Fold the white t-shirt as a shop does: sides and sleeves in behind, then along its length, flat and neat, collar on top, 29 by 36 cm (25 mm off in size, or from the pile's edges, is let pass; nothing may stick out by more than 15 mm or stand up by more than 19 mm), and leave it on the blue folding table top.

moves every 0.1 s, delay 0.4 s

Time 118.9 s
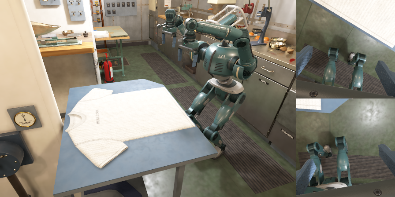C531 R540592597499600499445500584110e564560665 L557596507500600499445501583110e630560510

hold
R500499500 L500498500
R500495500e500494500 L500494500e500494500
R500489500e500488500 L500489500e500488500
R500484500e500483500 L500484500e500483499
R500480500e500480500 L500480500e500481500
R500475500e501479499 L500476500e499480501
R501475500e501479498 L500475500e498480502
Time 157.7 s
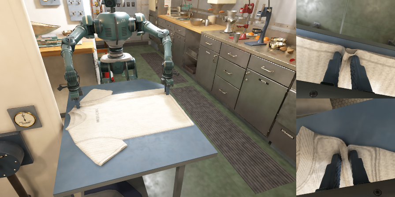C531 R386665496500600499473501596018e364583562 L535667539500600499528499404018e532579606

R499504500501500500494 L500504501501500500494
R499504500501500500494 L500504501501500500494
R499505501
hold
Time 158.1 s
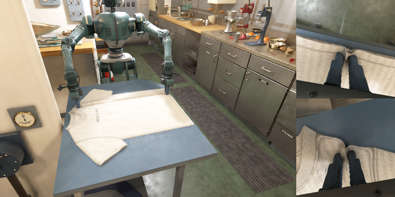C531 R386665496500600499473501596012e364582562 L535667539500600499528499404012e532579606

R499504501
L501505500500500500490
hold
L501504501
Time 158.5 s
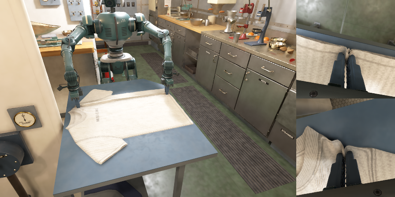C531 R386665496500600499473501596004e364583562 L535667539500600500528500404006e532579606

hold
hold
R499505501
hold
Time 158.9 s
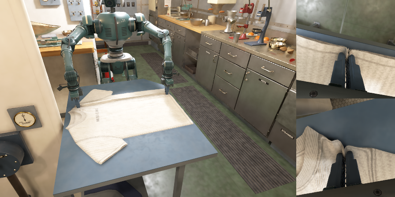C531 R386665496500600499473501596004e364582562 L535667539500600499528499404004e532579606

R499504501
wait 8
R499505501
L500505501
R499504501
L501504501
hold
hold
hold
hold
hold
L501505501
hold
R500505501
L500504501
hold
R499504501
hold
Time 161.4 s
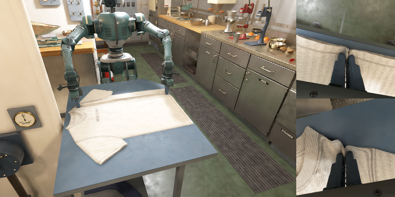C531 R386665496500600499473501596004e364582562 L535667539500600499528499404004e532579606

L501505501
hold
L501504501
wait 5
L501505501
hold
hold
R500505501 L501504501
hold
hold
R499504501
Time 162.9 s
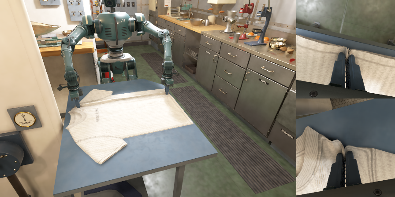C531 R386665496500600499473501596004e364582562 L535667539500600499528499404004e532579606

L501505501
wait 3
R500501501 L501501501
R500496501 L501496501501501500500
R499489501 L501490501
R499483501501499500500 L501483501
R500479500 L501478500
R500477500500500500500 L501477500
R500476500499500500500 L501476501
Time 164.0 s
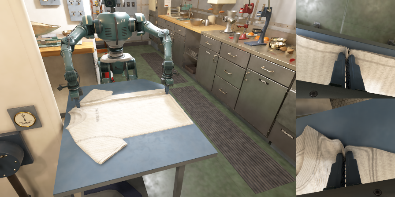C531 R386664496500600500473500596004e362581562 L535666539500600500527500404004e533577607

R500476501499500500500 L500476501499500499500
R499476501498500500500 L500475501498500499500
R499477501 L500476501
R500476502499500499500 L500476501498500500500
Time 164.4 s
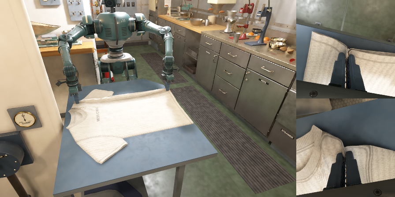C531 R386655496500600500472500596004e358574562 L535656539500600500527500404004e537571609

R499476502498500499500 L500476502
R499476502 L500476503499500499500
R499476502499500500500 L500476502498500499500
R499476502499500500500 L499476502
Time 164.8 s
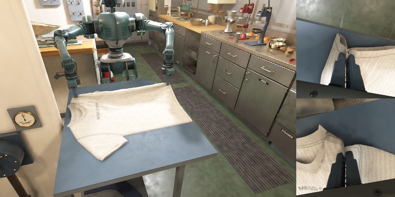C531 R386644497501600498472502596004e353568563 L535645540501600498528498404004e540564612

R499476503498500500500 L499476503499500500500e504484508
R499476503498500499500 L498476504498500500500
R498476503 L499476504498500499500
R499479503499500500500 L500479503
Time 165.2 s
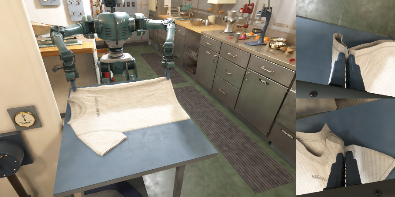C531 R385633498501600495472505596004e349562565 L535635540502600495528495404004e543557615

R499482503499500500500 L499482503499500500500
R499486502499500500500 L499486503
R500491502499500500500 L500490502
R500495501
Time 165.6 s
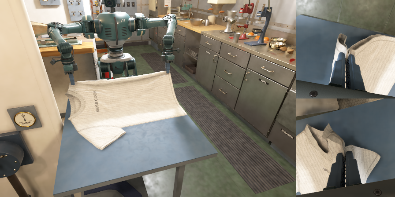C531 R385622499502600493472508596004e345557567 L534624542503600492528492404004e545551619

L500499500
L500500500499501499500
hold
L500500500500500500500
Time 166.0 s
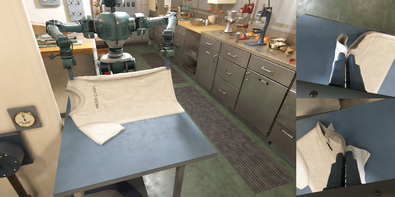C531 R385617500502600491472509596004e343555568 L534618543502600492528491404004e546549621

hold
hold
hold
hold
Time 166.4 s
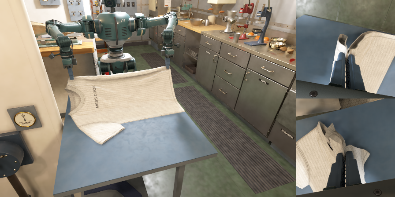C531 R385617500502600491472509596004e343555568 L534618543503600491527491404004e546549621

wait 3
L500499500
R499496500 L500495500
R500491500499500500500e499493502 L500491500499500500500
R500486500e499490503 L500486501498500499500
R500481501498500499500 L500482501498500499500
R500477501498500499500 L501477501
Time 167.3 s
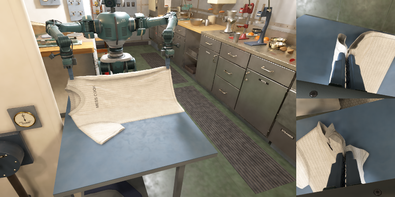C531 R385617500502600491472509596004e343555568 L534618543503600491527491404004e546549621

R500475501498500499500 L501475503498500500500
R500475502498500500500 L501474503497500499500
R500474504498500500500 L500475504498500499500e501488508
R500474504498500499500 L500475504498500499500e500487507
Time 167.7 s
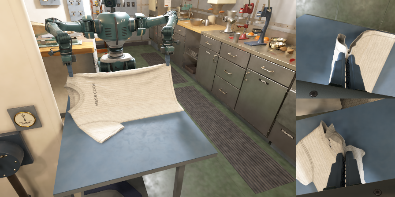C531 R385610500503599489472511595004e342551569 L534611543503599489527489404004e546546623

R500475504498500499500 L500475504498500499500e500488507
R500476504498500500500 L501475505498500499500
R500475504498500500500 L501475505498500500500
R500475505498500499500 L500475506498500500500
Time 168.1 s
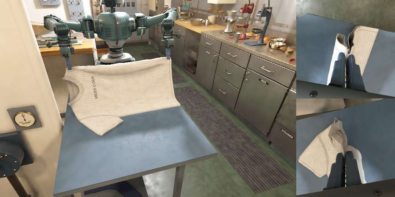C531 R385598501504599486472515595004e340547571 L534600544504599486527485405004e547541627

R500476506498500499500 L500475506498500499500
R500476506498500500500 L500476506498500499500
R500476506498500500500 L500477506497500499500
R501476506498500499500 L501476507
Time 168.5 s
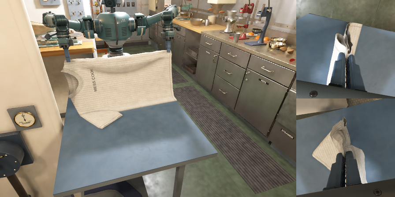C531 R385587503505598483472518594004e338543574 L534589547505598483527482405004e547537630

R500477507498500499500 L501476507498500499500
R500477507498500500500 L500477507498500499500
R500477507498501500500 L500478507498500499500e499490509
R500477507498500499500 L500477508498500500500
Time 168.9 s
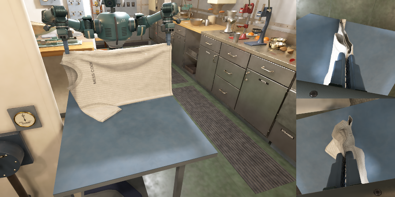C531 R385577506506598480472521594004e337540576 L534578549506598479527478406004e548533634

R500477507497500499500e498490507 L500477508497500499500
R500478508e498490508 L500478508497500499500
R500478509498500500500 L501478510498500499500
R500478510498500499500 L501478511498500499500
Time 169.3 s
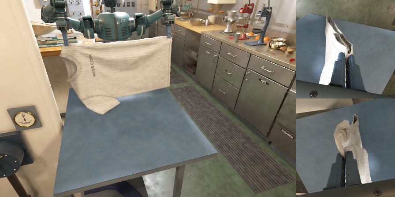C531 R385566509507597477473524593004e336536578 L534568552507597476527475407004e548529638

R500478511497500499500 L500478511497500499500
R500478512497500500500 L500478512
R500478513498500500500 L500478513498500499500
R500479514498500499500 L500479514497500499500
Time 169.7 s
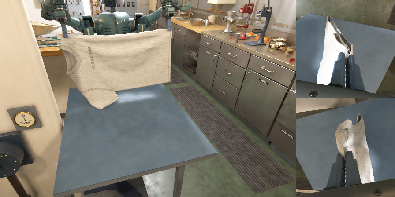C531 R385556513508596473473528592004e335532581 L534558556508596473526472408004e548527642

R500479514498500499500 L500479515
R499479514498500500500 L500479515498500500500
R500479514497500500500 L500479515497500499500e500494513
R500480516497500499500 L501480516497500499500e499493514
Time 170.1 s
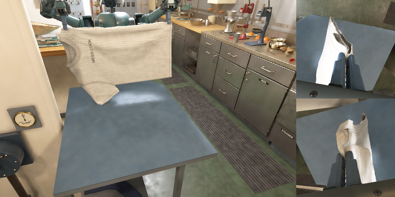C531 R385547519509595470474532591004e334529584 L534548562509595469526468409004e548525646

R500480517498500499500 L501480517498500499500
R499481515498500500500 L500482515498500499500
R500484512498500500500e499492508 L500485512
R500489509 L500489509499500500500
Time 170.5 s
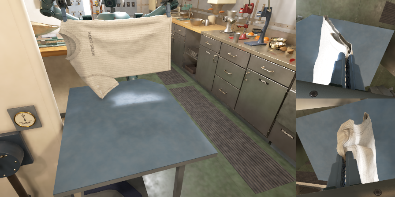C531 R385537525510593466474536590004e333527587 L534539568510593466526464410004e548522652

R500492506 L500492507
R500496503 L500496503499499499500
hold
L500500500
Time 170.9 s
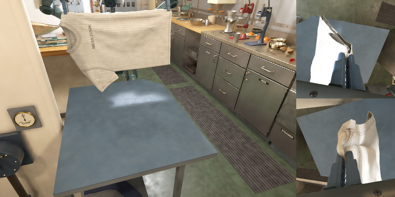C531 R385530531511592463474539589004e332524590 L534531575511593464525462411004e548521655

hold
hold
hold
B499501499
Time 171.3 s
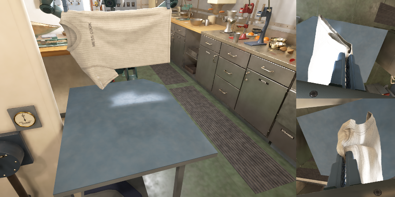C531 R385528533511592463474538589004e332523590 L534530576511592463526461412004e548521656

B498505497
R500499501499500500500 B495510494
R501499501 B493516490
B490522486
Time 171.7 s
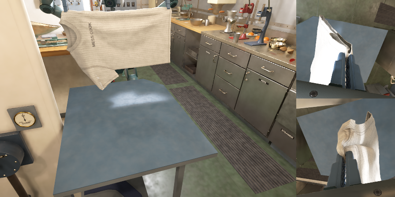C531 R384528533511592463474538589004e332523590 L534530576511592463526461412004e548521656

B488527482
B486530480
B486532479
B485534478
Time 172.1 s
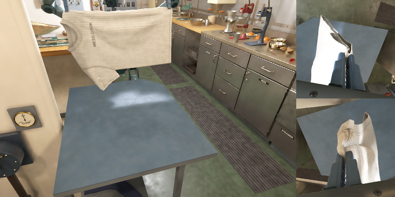C531 R386528537510592462476539589004e336524598 L536530577511592463524461411004e553521657

B484535477
B484534477
B486532478
B487530480
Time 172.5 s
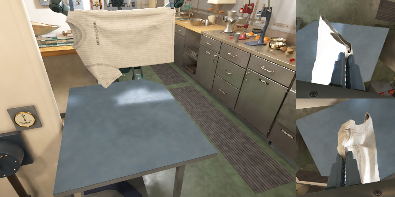C531 R389528550507592462482539590004e343524614 L542530580508592462518461410004e565521659

B488526483
B490522486
B492517489
L499500499500501500500 B495511492
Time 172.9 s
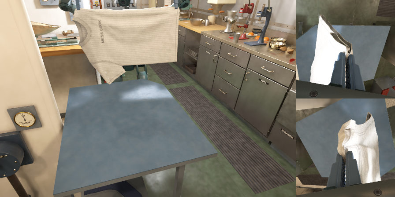C531 R394528564505592461488539591004e353524630 L549530583505592461512461409004e576521660

B498505496
B500502498
B500503498
B499506496
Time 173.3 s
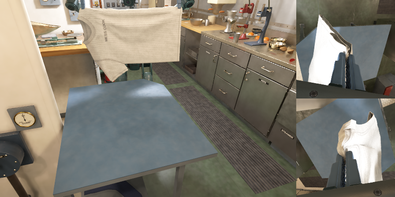C531 R398528571503592461492539592004e358524639 L553530584504592461508461408004e583521660

B499509493
B499512490
B498515488
B498518486
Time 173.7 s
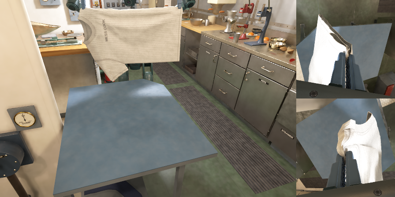C531 R398529572503592461493539592004e359524640 L553530584503592461507461408004e584521659

B498520484
B498522482
B498525480
B498527479
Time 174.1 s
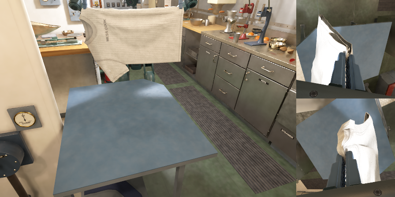C531 R400529575502592461496539592004e364524645 L555530582502592461504461408004e589521656

B498529477
B498531475
B498532474
B498534473
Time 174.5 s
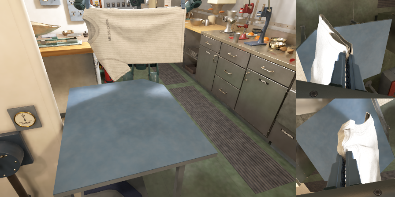C531 R404529581499592461501539592004e372524653 L559530579500592461498461408004e598521650

B497535472
B497536471
B497537470
B497538469
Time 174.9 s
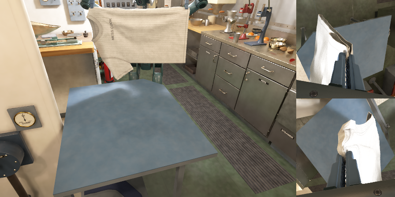C531 R409528588496592461508539592004e383524662 L564530573496592461491461408004e608521641

B498538470
B498539469
B497539469
B497538469
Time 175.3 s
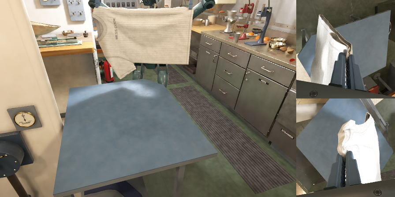C531 R416528596493592462517539590004e397524673 L569530567493592462483461410004e619521631

B497538470
B497537470
B498537471
B498536471
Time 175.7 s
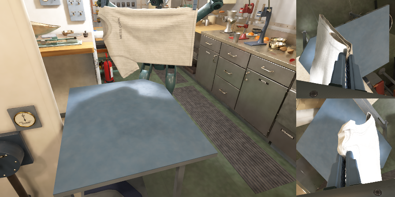C531 R425528603489592462525539588004e413524681 L574530560489592463474461412004e630521618

B498534472
B497533474
B497531475
B498529476
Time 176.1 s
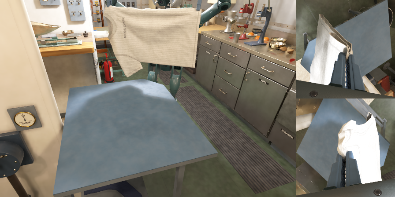C531 R433528610486592464533539586004e429524688 L578530553486592464466461414004e639521606

B498528478
B498526480
B498523481
B498520483
